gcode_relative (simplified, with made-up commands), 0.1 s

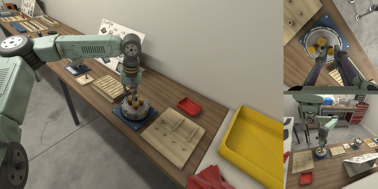R 671 130 105, 0 -1 -100, -86 51 -1, 20. Base. Camera 378 -246 547, 52 54 -66, 76 -64 8

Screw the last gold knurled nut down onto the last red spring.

G91 G1 X0.0 Y0.0 Z0.0 A0.0 B0.0 C-12.6 S16.1
